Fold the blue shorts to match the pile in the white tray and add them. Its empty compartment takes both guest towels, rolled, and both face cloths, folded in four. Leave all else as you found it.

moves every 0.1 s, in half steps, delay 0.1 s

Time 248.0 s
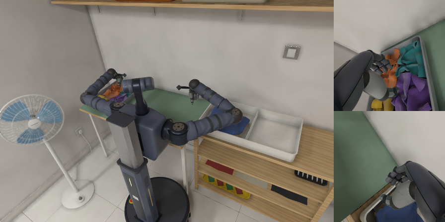C537 R524722566500600500506500600032t515524624i521570625m504570625r488571621l472572609e576697485 L371732671490598516485515402047t515484624i521422625m504422625r488422622l472420609e334701569

hold
L500500500
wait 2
L502502504500494498500t500502500i500497500m500497500r500497500l500497500
L503504508498486496500
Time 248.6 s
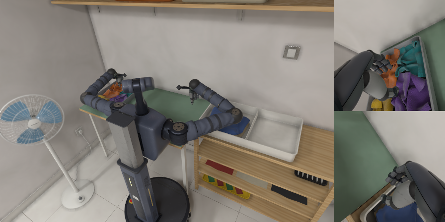C537 R524722566500600500506500600032t515524624i521570625m504570625r488571621l472572609e576697485 L371732671490598516487515402048t515485624i521422625m504422625r488421622l472419609e334701570

L503510512496478496500
R500500500 L503514514494474495500
L502520516494472495500
L500522520494470495500
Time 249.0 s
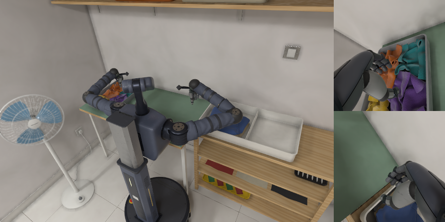C537 R524722566500600500506500600032t515524624i521570625m504570625r488571621l472572609e576697485 L372735674492599511506511401051t515486624i521420625m504419625r488419622l472417609e338702574

L498526520495470493500
L498530522495472493500
L498534522494472495500e525502529
L498534522496470496500e525502529
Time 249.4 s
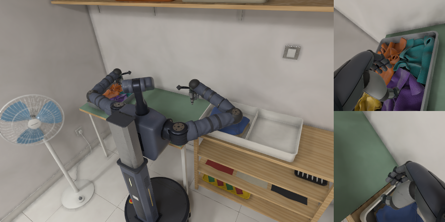C537 R524722566500600500506500600032t515524624i521570625m504570625r488571621l472572609e576697485 L371742678495600505528506404051t515486624i521420625m504419625r488419622l472417609e343703581

L498536524496470496500e529504529
Re500496498 L495542526496472496500
L493548529499472494500
L489554529498472496500
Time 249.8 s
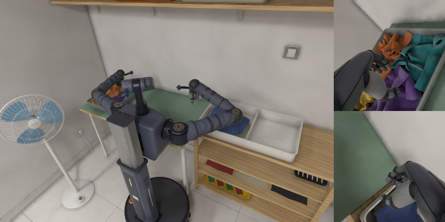C537 R524722566500600500506500600032t515524624i521570625m504570625r488571621l472572609e576696485 L371749683498600502546503411051t515486624i521420625m504419625r488419622l472417609e349704585

L492544523498476496500
L496532516498484498500
L497516508500492500500
hold
